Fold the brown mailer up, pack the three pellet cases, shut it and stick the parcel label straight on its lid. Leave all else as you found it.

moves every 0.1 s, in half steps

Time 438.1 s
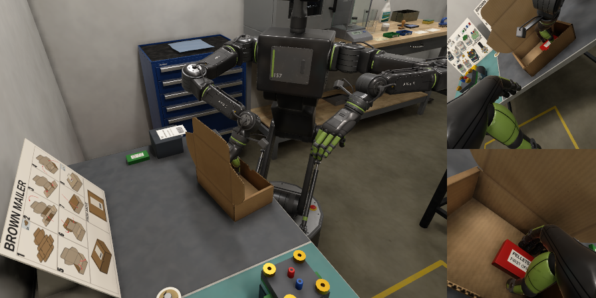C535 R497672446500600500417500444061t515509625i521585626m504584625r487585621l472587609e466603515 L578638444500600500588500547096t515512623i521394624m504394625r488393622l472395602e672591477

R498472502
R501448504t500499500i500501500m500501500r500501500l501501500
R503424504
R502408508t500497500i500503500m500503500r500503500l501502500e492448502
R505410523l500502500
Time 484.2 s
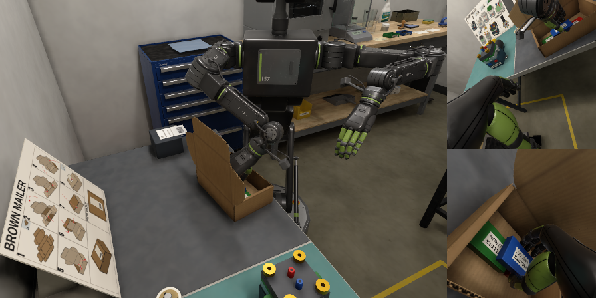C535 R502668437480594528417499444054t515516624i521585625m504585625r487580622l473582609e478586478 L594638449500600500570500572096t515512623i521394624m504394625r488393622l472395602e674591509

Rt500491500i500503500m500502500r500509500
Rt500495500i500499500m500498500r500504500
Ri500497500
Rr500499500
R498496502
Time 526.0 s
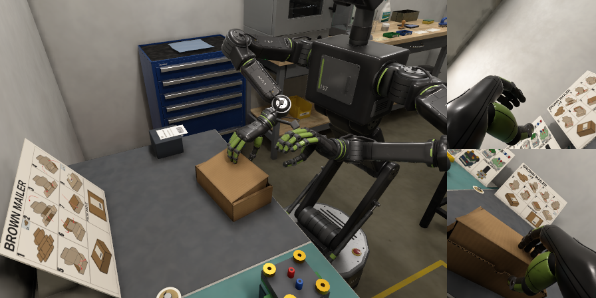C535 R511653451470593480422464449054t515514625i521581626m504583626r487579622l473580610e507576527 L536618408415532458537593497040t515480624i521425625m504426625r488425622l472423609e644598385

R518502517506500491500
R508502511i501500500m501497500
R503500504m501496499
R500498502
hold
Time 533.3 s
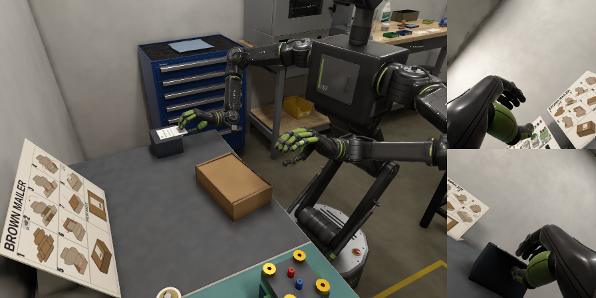C535 R452659513419544462460410481020t515530624i521564626m504565625r487565622l473567610e510610593 L536618408415532458537593496040t515480624i521425625m504426625r488425622l472423609e644598385

hold
Rt500505500i500493500m500495500r500494500l500494500
Rm500495500
Rt500505500i500493499m500495500r500494500l500494500
Rt500505500i500494499m500494500r500494500l500494500
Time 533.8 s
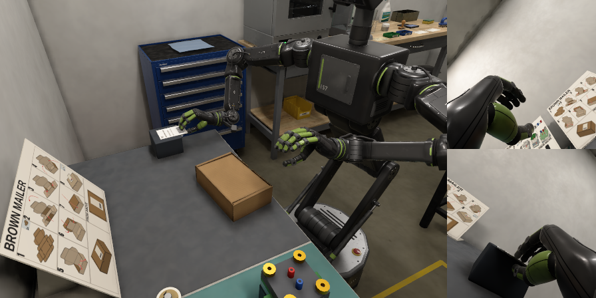C535 R452658513419544462460410481009t515535624i521558626m504559626r487558622l473560610e510610593 L536618408415532458537593496040t515480624i521425625m504426625r488425622l472423609e644598385

Rt500505500i500498499m500495500r500494500l500494500
Rt500505500m500499500r500494499l500494499
Rt500505500r500499499l500496499
Rm500498499r500498499l500497500
Rt500504498i500497499m500496498
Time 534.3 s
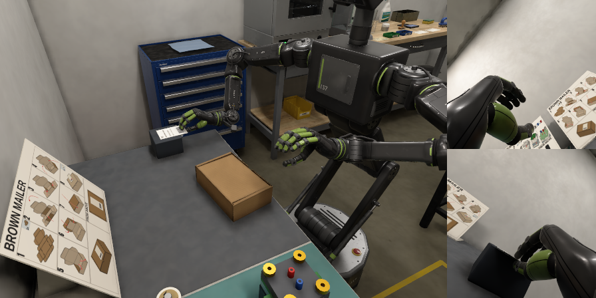C535 R452658513419544462460410481002t515541625i521558625m504558626r487555622l473553609e510610593 L536618408415532458537593496040t515480624i521425625m504426625r488425622l472423609e644598385

Rt501506497i500495498m500495498
Rt501507497m500495498l500499500
Ri500495499m500495499
Rt501508497
R505500503t501509497i500494499m500494498r501497499 L500498502500502498500
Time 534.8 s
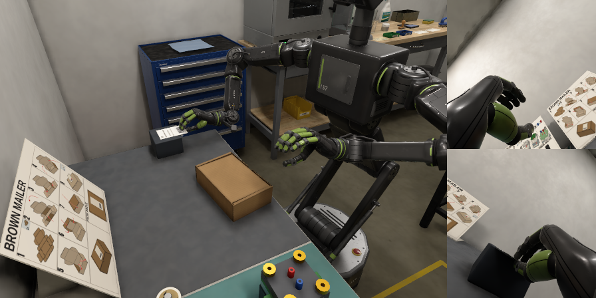C535 R452658513419544462461410481000t515542624i521556625m504556626r487555622l473552609e510610593 L536618408415532459537593496040t515480624i521425625m504426625r488425622l472423609e644598385

R511492506t501510497 L494498499498508488500
R518482508t501510496i499493497 L485500497497516476500i500501500l500501500
R527476513t501511496i499492497m501494497l500499500 L483498497496520472500
R536470517t501512495i499492497m501494497 L486496501496522472500
R536468517t501513495i500492497m501495498r500498499e511482524 L485498499496522472500
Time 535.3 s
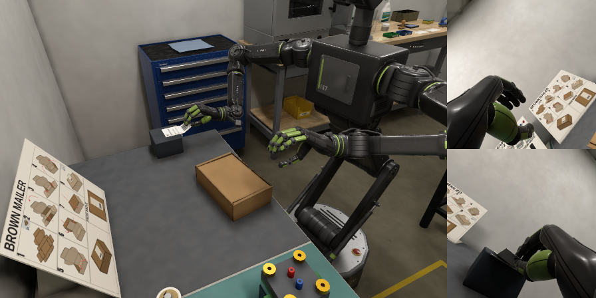C535 R458653516419544462460410481000t516544623i521555625m504554625r488552621l473551609e512608598 L532619408418549471555582486040t515481624i521426625m504426625r488425622l472424609e649593385

R538470517t501513495i500491497e513484524 L481500498498522470500t500499500r500501500
R536470515e516484527 L479502496498522470500
R532462514 L477500499498522470500
R529440512 L480500500496522472500
R528420508 L482498502496522472500t500499500
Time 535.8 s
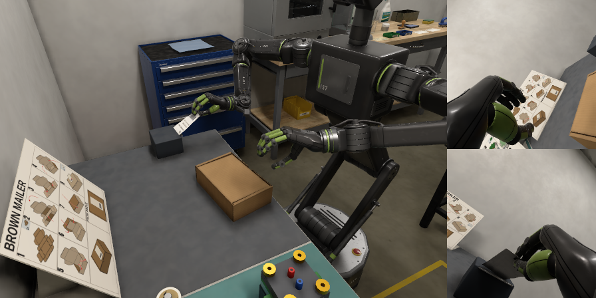C535 R466641519419544462460410481000t516544623i522554625m504554625r488551621l473551609e517603606 L526621408430570485571564471039t515480624i521426625m504426625r488426622l472424609e647583386

R532422487500498502500 L482498502496522470500t501500500m500501500
R535440462500496502500 L480498500496522470500t501500500
R538462439500496500500 L477502499496520472500t500501500
R541476424498496500500e452508438 L477502499496520472500t500499500
R547486414498494500500e444508420 L477502499496522470500t499500500i500501500
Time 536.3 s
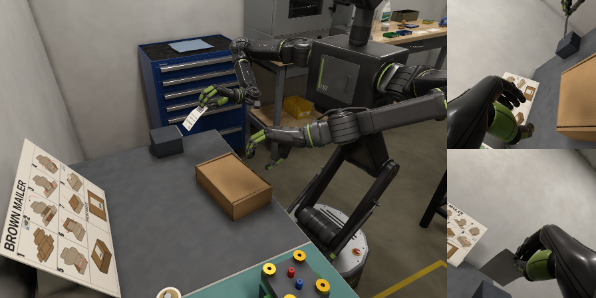C535 R476629505420544459461410480000t516544623i522554625m504554625r488551621l473551609e514602602 L521622408449586495577543453038t515479624i521426625m504427625r488426622l472424609e635566390

R549488412500494500500 L478500501498522470500
R551488412500494500500 L480500502496520470500
R551488412500494500500 L480500502496520472500t500499500l500501500e435484520
R551486412500494500500 L478500503496520472500t501500500e434502516
R551488412500494500500e476514393 L480504500496520470500e430510517
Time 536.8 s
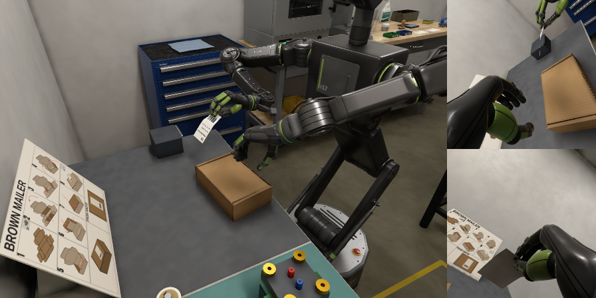C535 R489627481423544455462410478000t516544623i522554625m504554625r488551621l473551609e502606576 L515623408474597500575520437037t515479624i521427625m504427625r488426622l472425609e617559396

R549490412500494500500e484514393 L478504503496522470500e426516519
R549486412e492514393 L478502503496522472500t500499500r500501500e423524522
R551488414500494500500e501514396 L478504503496522472500t500495499i500502500m500501500e418532527
R551488414500494500500e506510401 L480504504496520472500t499500500i501500500m499500500e421536531
R549486414498494500500i499490496e512506403 L489500504498512482500i501500500m500501500
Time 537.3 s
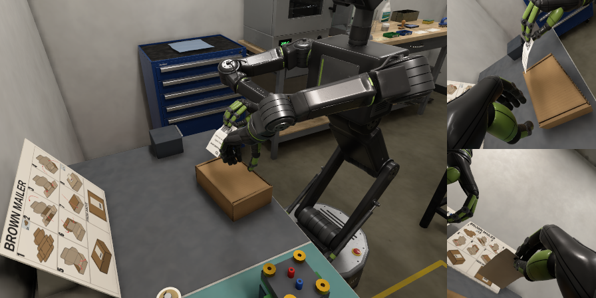C535 R502624456425544451463410476000t516544623i522554625m504554625r488551621l473551609e501610548 L510625409499600499563500423035t515477624i521428625m504427625r488427622l472425609e597565403

R546488419500494500500 Li500499500
R531490451 Lt500501500
R513494485
hold
R499498504
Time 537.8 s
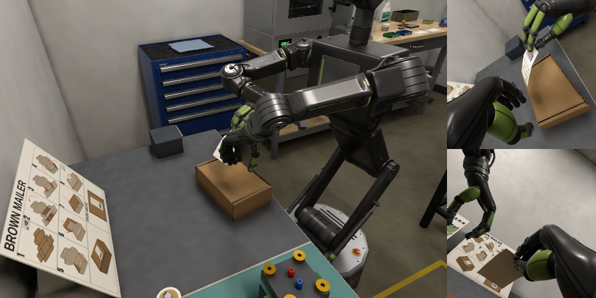C535 R507623447426544450464410475000t516543623i522554625m504554625r488551621l473551609e503611536 L510625408500600499563499422036t515479624i521427625m504428625r488427622l472425609e595566404

hold
hold
L504500501
R501498504
hold
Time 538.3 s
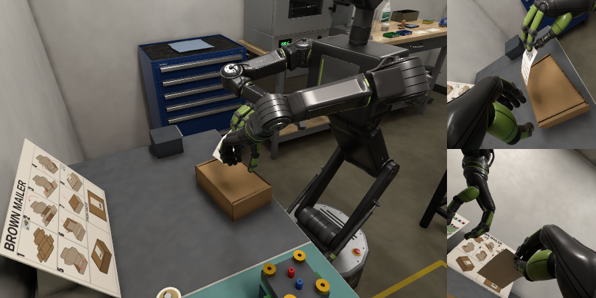C535 R507623447426544450464410475000t516543623i522554625m504554625r488551621l473551609e503611536 L510625408500600499563499422036t515479624i521427625m504428625r488427622l472425609e595566403

hold
hold
R502526502503500504500 L485510524e484518503
R502554502508500507500 L469522545e469526510
R500566502509500506500 L462528555
R500560502507500505500e509526494 L460526553
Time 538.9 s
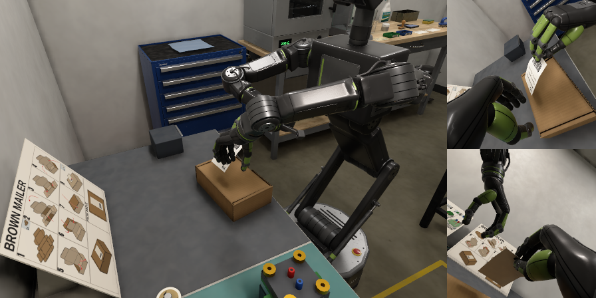C535 R507632447424544452467410471000t516543623i522554625m504554625r488551621l473551609e504615536 L504629416501600499563499422036t515479624i521427625m504428625r488427622l472425609e590569405

R502546502505500503500t501512496e507520494 L464528554
R504532501e505516497 L468528552
R505526503e505514497 L478524541
R505524503 L487518533
R505522503 L491516526
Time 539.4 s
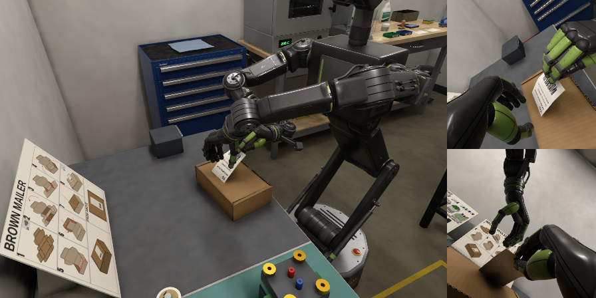C535 R507642448424544452468410469000t516543624i522554625m504554625r488551621l473551609e506619535 L497637428501600499563499422036t515479624i521427625m504428625r488427622l472425609e582573411

R507524505 L495516524
R509524506 L497516523e492518502
R509522506e509524504 L497516525e494518501
R510522508e510530510 L497516523
R510522508e510530510 L497514523
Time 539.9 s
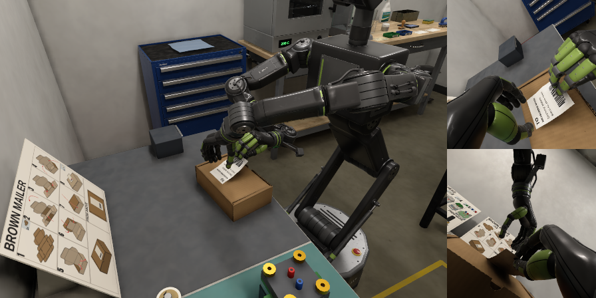C535 R509649449424544453468410469000t516543624i522554625m504554625r488551621l473551609e508625536 L495641434500600499563499422036t515479624i521427625m504428625r488427622l472425609e580576412

R510522508e510528510 L499516523
R509520506e510526510 L499514523
R507512505 L499508515
L501502506
hold
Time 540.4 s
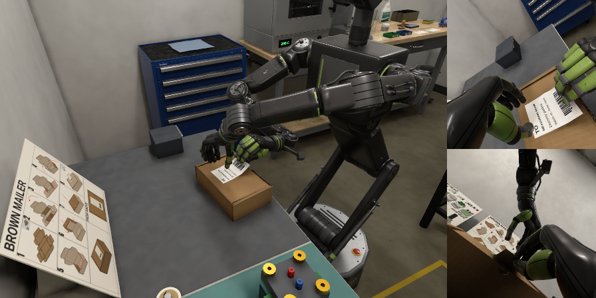C535 R511654450424544453468410469000t516543624i522554625m504554625r488551621l473551609e510630537 L494645438501600499563499422036t515479624i521427625m504428625r488427622l472425609e579577413

hold
hold
hold
hold
R504496501i498489495
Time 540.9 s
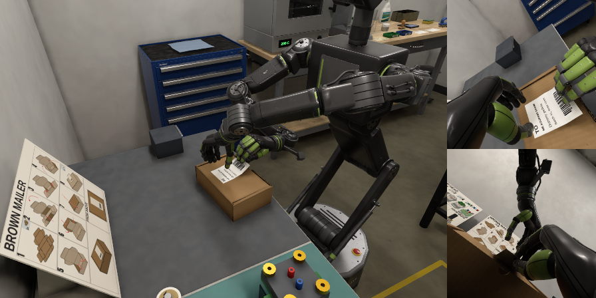C535 R511654450424544453468410469000t516543624i522554625m504554625r488551621l473551609e510630537 L494645438500600499563499422036t515479624i521427625m504428625r488427622l472425609e579577413

L504496501
hold
hold
L502498502
R500498500
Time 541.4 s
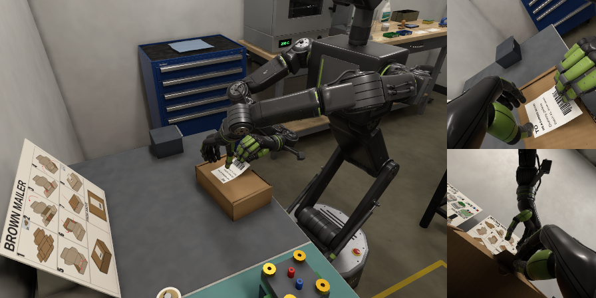C535 R511653450424544452468410469000t515543624i520554625m504554625r488551621l473551609e510630537 L494645438500600499563499422036t515479624i521427625m504428625r488427622l472425609e579577413

R495498497500502500500
R492498493500504500500
R492498493500504500500
R493498495t501512495i500491496
R495498497500502500500
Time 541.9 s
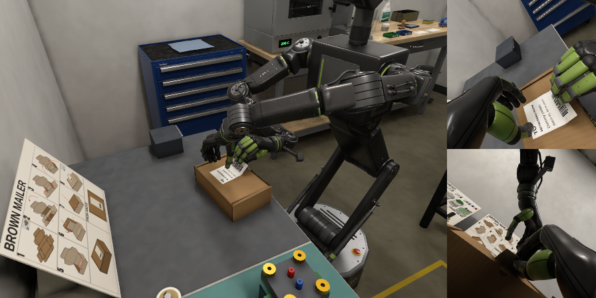C535 R509653449423544454467411470000t515543624i520554625m504554625r488552621l473551609e511631536 L494645438500600499563499422036t515479624i521427625m504428625r488427622l472425609e579577413

hold
hold
R505500503500496500500 L508516507500498500500e503514493
R508500507500492500500 L513534514e505524487
R507498505 L515540515
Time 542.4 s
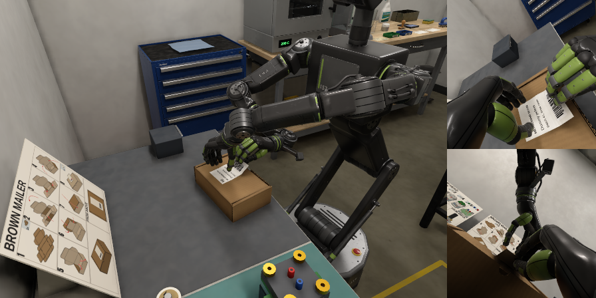C535 R510654449424544452468411469000t515543624i521554625m504554625r488551621l473551609e510630537 L496649440501600499564499423036t515479624i521427625m504428625r488427622l472425609e580579412

L513532512
L509526506
L507520503
L505518503
L505516503
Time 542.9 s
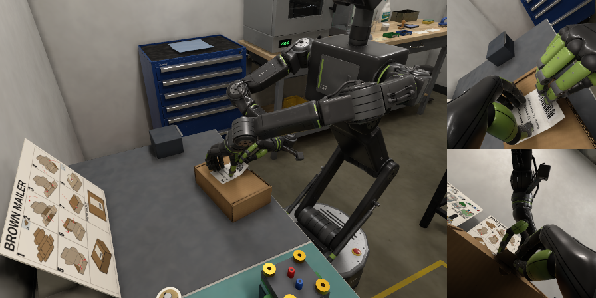C535 R510654449424544452468411469000t515543624i521554625m504554625r488551621l473551609e510630538 L497656441500600500564500423036t515479624i521428625m504428625r488427622l472425609e580582411

hold
Li500499501
R502496502
Li500498501
hold
